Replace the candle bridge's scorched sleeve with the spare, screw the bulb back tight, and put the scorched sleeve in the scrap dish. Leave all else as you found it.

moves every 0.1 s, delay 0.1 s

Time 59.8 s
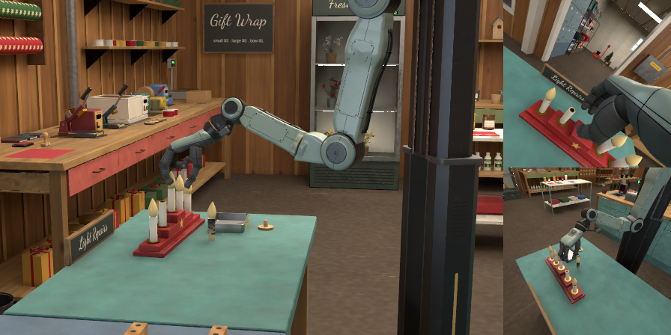C509 R451591753483598494401483502033t520530648i531582650m508582650r486548579e561564718

R541505523494486496500
R536514519494486497500
R529521515494487497500
R517523507495490498500
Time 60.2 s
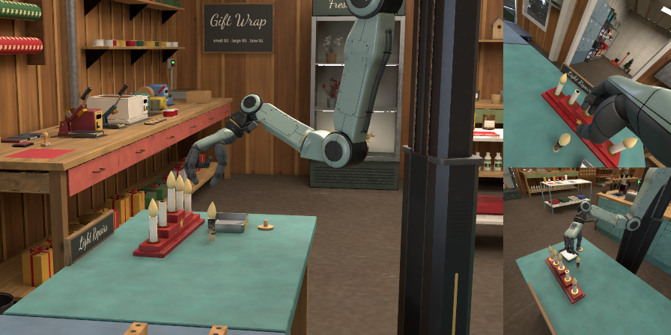C509 R469596762490598481403487481033t520530648i531582650m508582650r486548579e562564723

R506520500497494499500
R501513498499497499500
hold
hold
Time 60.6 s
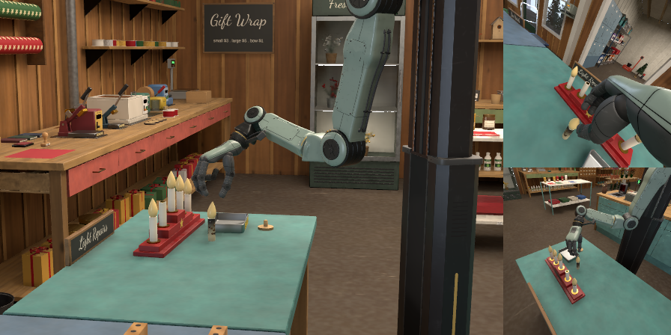C509 R471602762492597478404487475033t520530648i531582650m508582650r486548579e561563725

hold
hold
R500506496504500500500t500498500i500502500m500502500
R499513493508500500500
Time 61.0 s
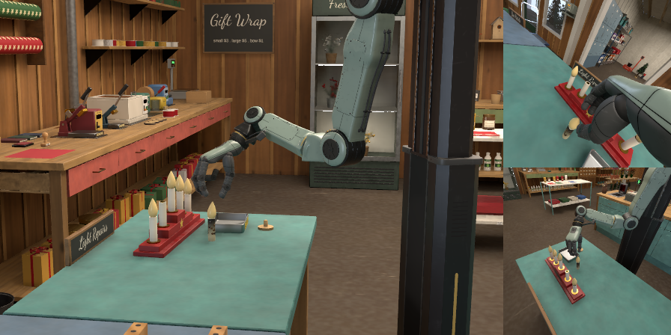C509 R471603761492598480404488475034t520530648i531583650m508583650r486548579e562564724

R499520491509501500500
R499524491509501500500
R499524494
R498519498
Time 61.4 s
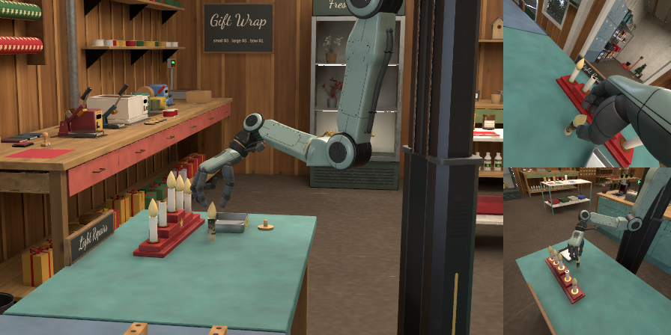C509 R471612758493599491404491474037t519528648i531584650m508584650r486548579e566565718

R499511500
hold
hold
hold
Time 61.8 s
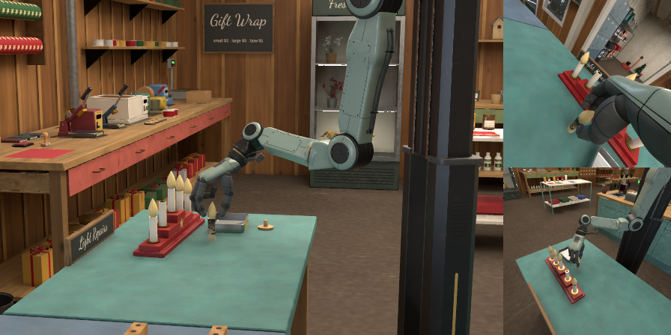C509 R470616758493599491404491474037t519528648i531584650m508584650r486548579e566565718

R500499500501500500500
Rt500502500i500499500m500498500
Rt500505500i500496500m500495500
Rm500495500
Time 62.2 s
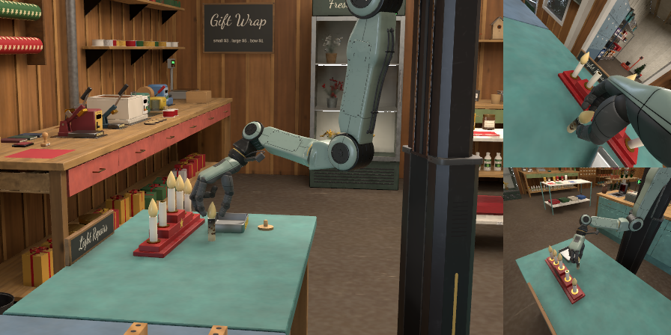C509 R470616758493599492404491474033t520530648i531583650m508582650r486548579e566565718

Rt500504500i500496500m500495500
Rt500504500i500496500m500495500
Ri500496500m500495500
Rt500503500i500496500m500495500
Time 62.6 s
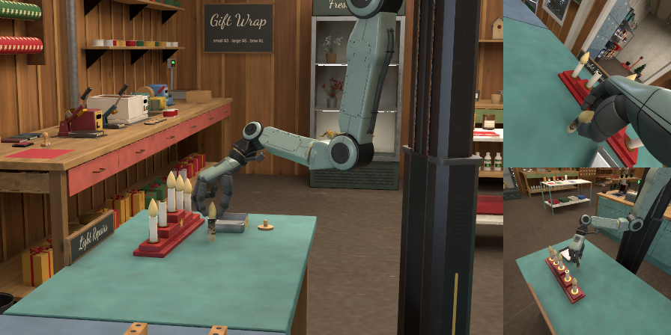C509 R470615758493599492404491474024t520535649i531578650m508576650r486548579e566565718

Rt500499500i500496500m500499500
Ri500496500
Rt500501500i500501500m500498499
Rt500507499i500499500m500496499r500500499
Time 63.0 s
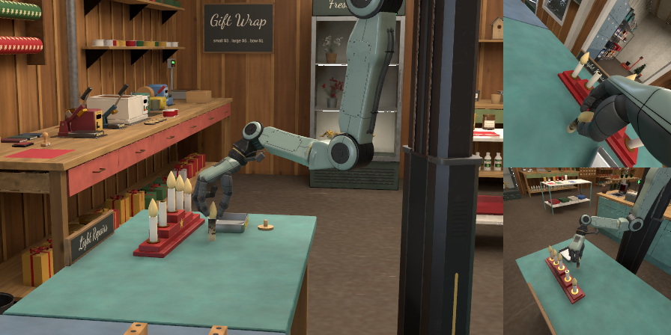C509 R470615758492599492404491474022t520533649i531574650m508575650r486548579e566565718

Rt501511498i499498499m500494498r500500496
R500499500t500508498m500496498
R500491500500499500500t500508498i499496499m500495498r500500496
R500482500500498500500r500500497
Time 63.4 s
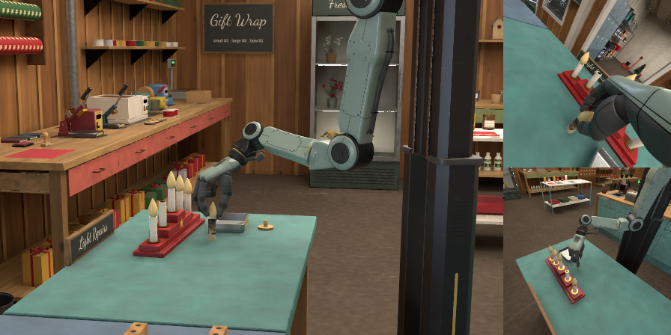C509 R470615758493599492404491474020t520536649i530575650m508574650r486548576e566565718

R496479499501492500500r500500497
R491479497502486500500r500501497
R486481495502482500500t500510498m499494498r500501497
R482484494502481500500t500510497i500496498r500501497
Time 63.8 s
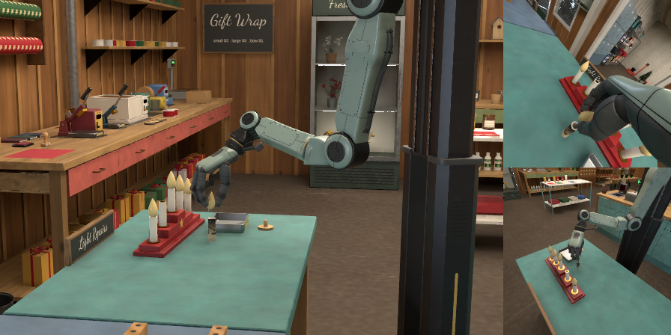C509 R467605757493600494411491456019t520536649i530575650m508574650r486549571e560563723

R480486493502482500500t500512497i500495498r500501497
R480487492502482499500m500494497r500501498
R479487492502482499500r500502498
R478488492501482500500
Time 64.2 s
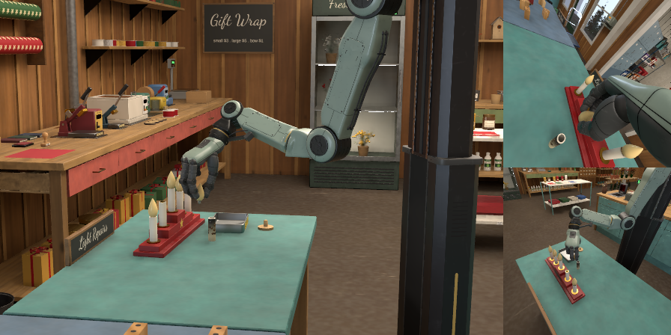C509 R459600754495600496424494435019t520536649i531574649m508574650r486550568e547559730

R478489492501481500500i499495499
R479489492502481500500
R479488492502482499500
R478489492501482499500
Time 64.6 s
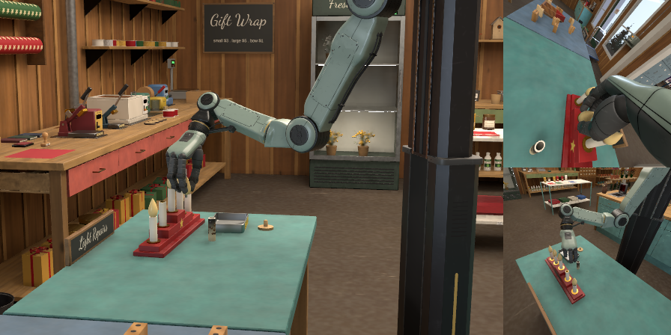C509 R450595751497600497446496416019t520536649i531574650m508574650r486552567e533552736

R477490491501482499500
R478492491502482499500
R478496492502482499500
R480501493501483499500
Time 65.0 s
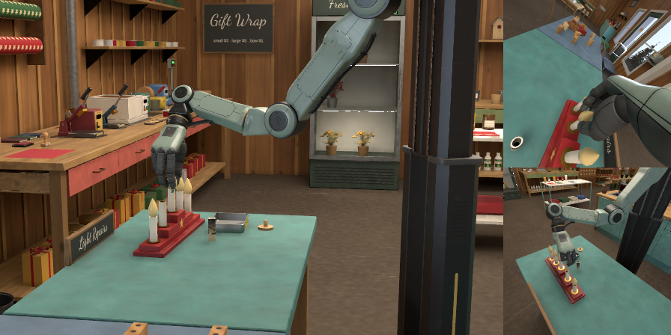C509 R439591747500600500475500403019t520536649i531574650m508574650r486552567e517541739

R487509495501488500500
R495514498501493500500
R500510499
R501502500
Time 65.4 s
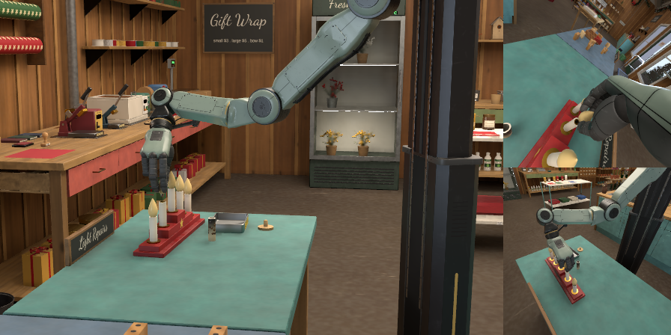C509 R435595745501600501488501401019t520536649i531574650m508574650r486552567e511535739

hold
hold
hold
hold
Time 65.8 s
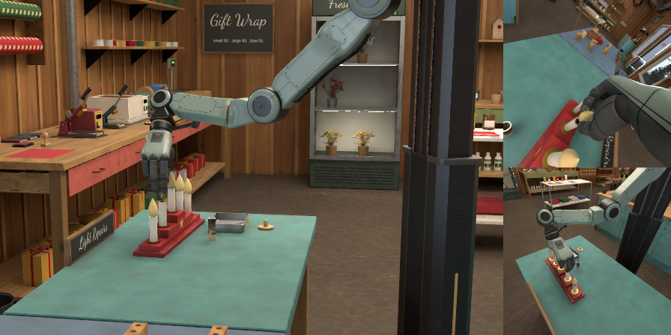C509 R435595745500600501488501401019t520536649i531574650m508574650r486552567e511536739

hold
R500502500
R500504499
R500503499
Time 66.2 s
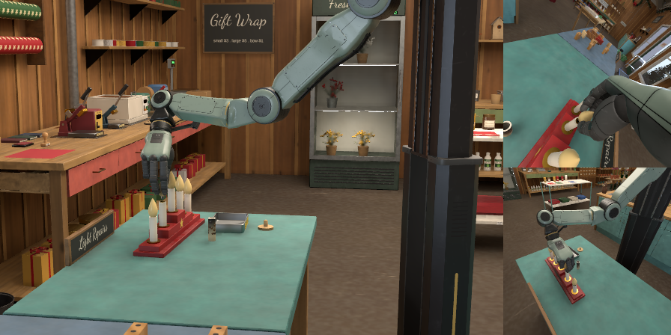C509 R435596745500600501487501401019t520536649i531574650m508574650r486552567e511536739

R500503500
R500503500
R500503500
R500504500
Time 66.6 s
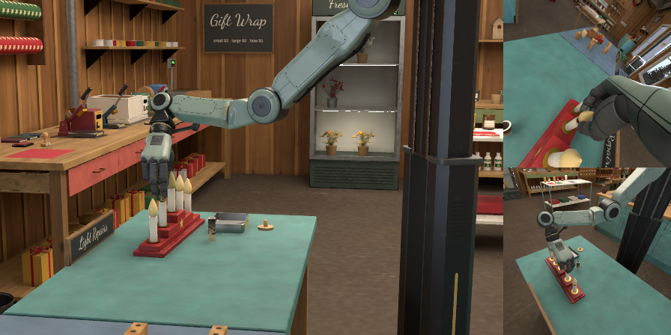C509 R435598745500600501487501401019t520536649i531574650m508574650r486552567e511536739

R500505500
hold
hold
hold
R500500500499502500500
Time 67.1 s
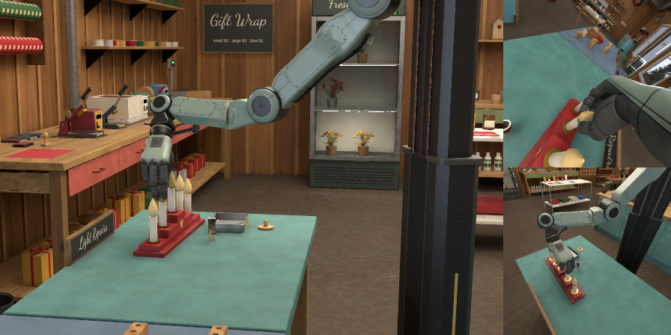C509 R435599745500600501487501401019t520536649i531574650m508574650r486552567e511535739

R500501500499505500500
R501501500500510501500
R501501500500516501500
R500501500500526500500
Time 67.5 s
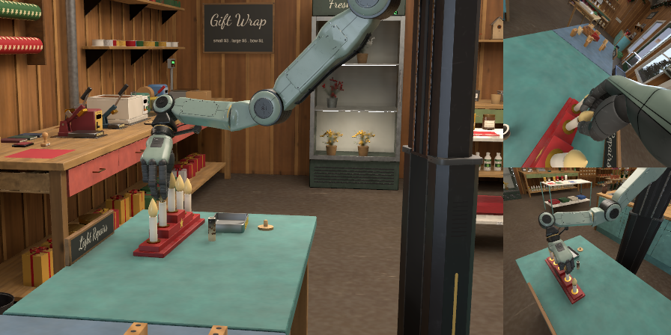C509 R435599745500600500476500403019t519537648i531574650m508574650r486552567e516540738

R500501500500535500500t502512497m500493498
R501501500500539500500
R501501500500540500500
R501501499500540500500
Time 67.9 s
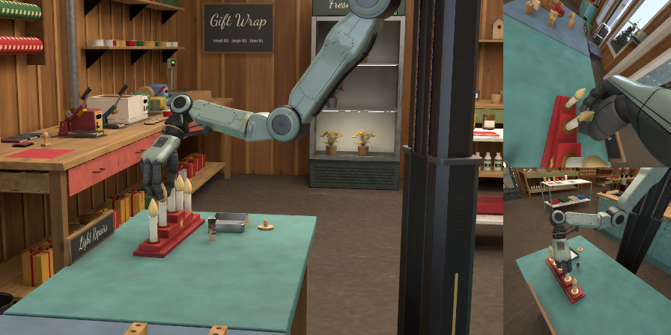C509 R435599745500600500426500433019t519537648i531574650m508574650r486552567e530552731

R501501499500538501500
R501501499500536501500
R501501499500535500500
R500501499501533500500
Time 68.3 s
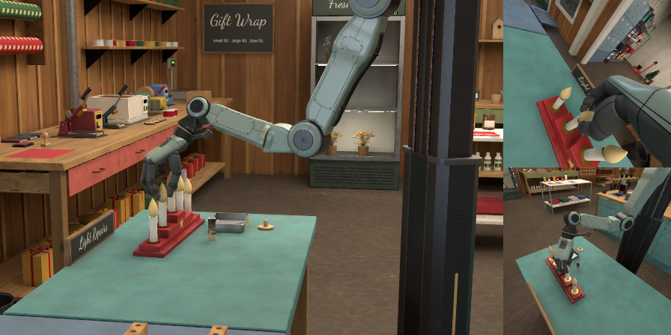C509 R435599745500600499401500483019t519537648i531574650m508574650r486552567e542559723

R500501499501532500500
R500501499500531500500
R500501499500531500500
R500501498501532500500
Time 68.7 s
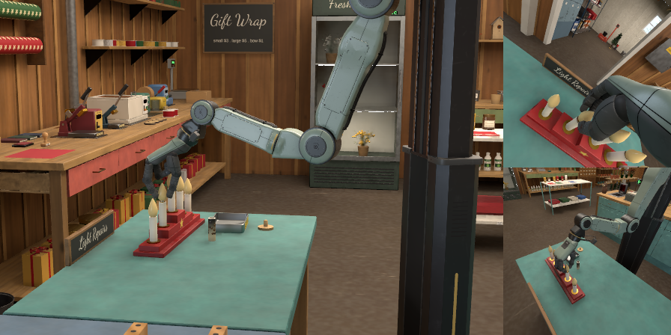C509 R435599745500600499405500531019t519537648i531574650m508574650r486552567e546561717

R500501498501531500500
R500501499500531500500
R500501499500532500500t503511497
R499500499500534499500
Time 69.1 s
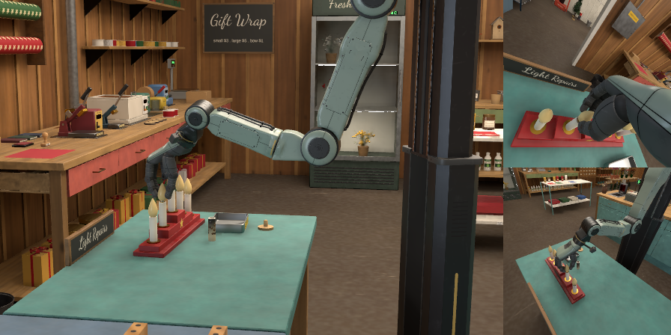C509 R435599745499600499425500567019t519537648i531574650m508574650r486552567e543560713

R499500498500534499500
R499501498501535499500
R499501498500538499500
R499500499500539499500
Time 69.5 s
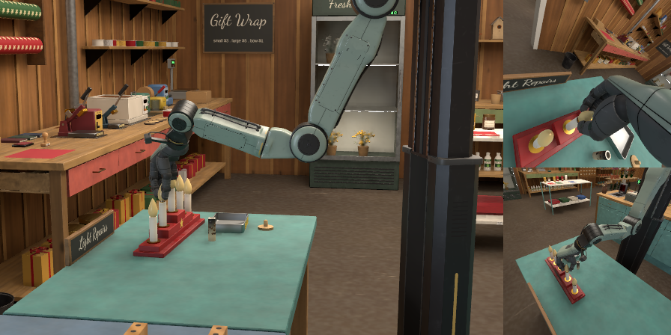C509 R435599745499600500477500597019t520537648i531575650m508574650r486552567e532555711

R498500499500540499500
R498500499500541499500
R499500499500537500500
R499500499500529500500
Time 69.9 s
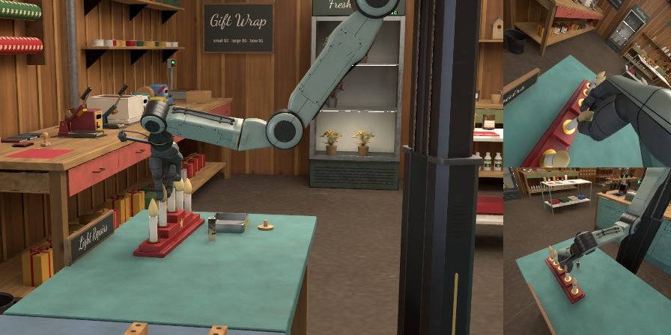C509 R435599745499600500535500594019t520537648i531575650m508574650r486552567e515545711

R499500499500519499500
R499500499500509499500
hold
hold
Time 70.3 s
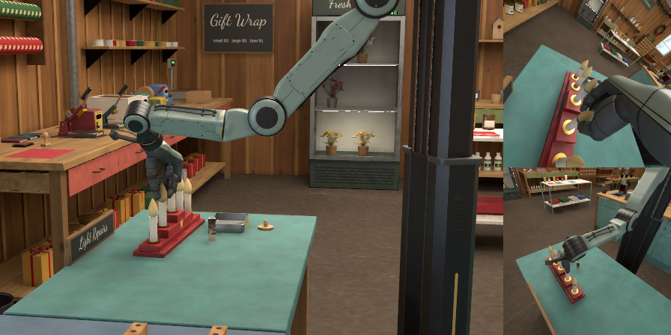C509 R435599745500600501551500586019t520537648i531575650m508574650r486552567e509540711

R499500500499499500500t501507498i499496499m500496498
R499500500499497500500t500501500i500499500m500499500
R499500499500490500500t500499500i500501500m500501500
R499500499500483500500
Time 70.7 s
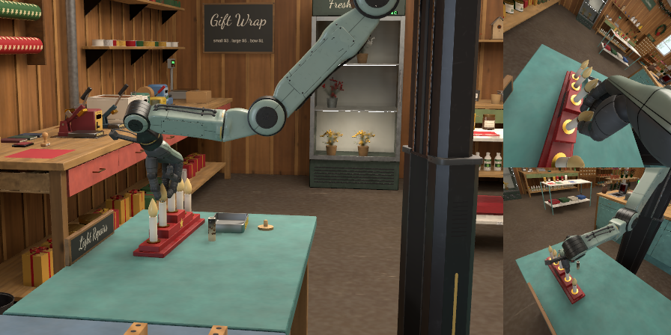C509 R435599745500600500548500588020t520536649i531575650m508575650r486552567e511542711

R499500499500473500500t500499500i500501500m500501500
R500501499500463500500t500499500i500501500m500501500
R501500500500460501500t500496500i500504500m500503500
R501500500500460501500t500497500i500505499m500504499
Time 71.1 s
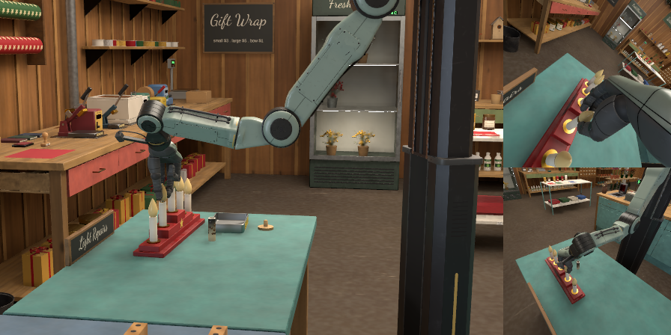C509 R435599744501600499504501600024t520535649i531577650m508577651r486552567e526552710

R500500500501461501500i500503500
R501501500501463501500m500503500r500498504
R501501501500465501500m500501500r500497507
R501500501499466501500r500497508
